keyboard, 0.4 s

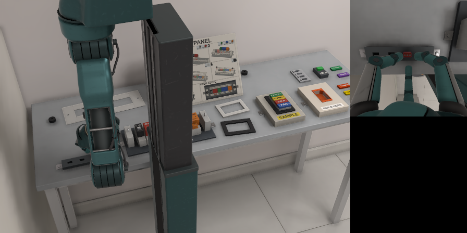R -326 1108 1134, -8 96 28, 97 14 -22, 31, tips 0 -23 152, 20 12 152, -21 12 152. Base. Camera 1159, -1 64 77, 100 2 0

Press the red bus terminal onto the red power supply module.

> a3 f19 s2
